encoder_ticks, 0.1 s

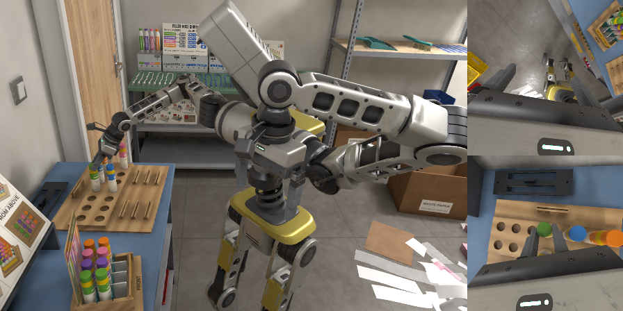R joints 94 115 -116 104 69 -36 23, 314 -608 136, 53 -22 -82, -39 -92 0, 27. L joints -14 132 50 106 -42 101 -135, 320 246 493, 0 0 -100, 0 -100 0, 110. Torso joints 477. Base. Camera 719 570 865, -61 -62 -50, -74 67 6
3119,3352,727,3230,2830,1644,2306,27,1886,3546,2613,3256,1570,3202,515,110,477,0,0,2048

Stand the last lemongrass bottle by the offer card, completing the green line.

3111,3367,777,3248,2853,1604,2286,23,1886,3546,2613,3256,1570,3202,514,110,477,0,0,2048
